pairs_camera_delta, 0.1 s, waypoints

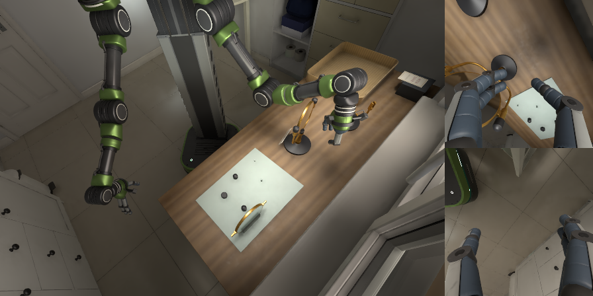R -447 246 1061, 13 54 83, -11 84 -52, 126, tips 0 -75 146, 12 74 147, -12 74 147. L 416 -53 826, 14 37 92, 0 93 -38, 40, tips 0 29 145, 12 -28 147, -12 -28 146. Base. Camera 946, -13 -54 -83

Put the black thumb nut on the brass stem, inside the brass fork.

R: position x=+0 y=+0 z=+0 rotation rx=-0.1 ry=+0.1 rz=+0.0 | L: position x=-37 y=+26 z=+3 rotation rx=-0.8 ry=+0.8 rz=+2.0 grip=+1 thumb thumb_x=+0 thumb_y=+0 thumb_z=+0 index index_x=+0 index_y=+0 index_z=+0 middle middle_x=+0 middle_y=+0 middle_z=+0 | base forward=+0 left=+0 turn_left=+0.0
